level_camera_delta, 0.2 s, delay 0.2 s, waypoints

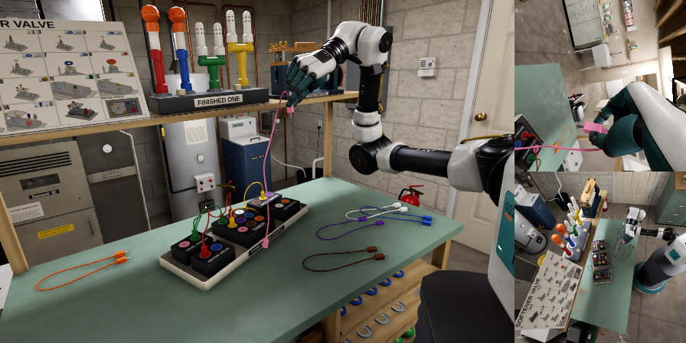R 81 74 715, -61 78 14, -46 -21 -86, 2, tips 14 36 124, 16 59 125, 7 46 62, -10 44 55, -22 43 50. Base. Camera 547, -2 32 95, 100 6 0

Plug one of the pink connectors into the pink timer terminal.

R498499497500500500498t502516495i503484494m500499501r500500500l500500500 B537588544
